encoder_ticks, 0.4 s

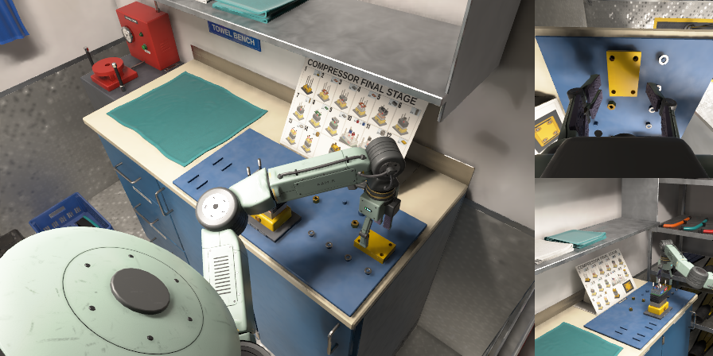R joints -72 107 77 96 -108 -100 48, 693 187 77, 0 0 -100, -96 -26 0, 72. Torso joints 618. Base. Camera 193 -253 912, 32 64 -70, 85 -52 -9
1225,3262,2929,3135,817,909,2594,72,618,0,0,2048

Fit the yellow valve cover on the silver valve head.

1229,3240,2962,3164,840,945,2580,72,617,0,0,2048
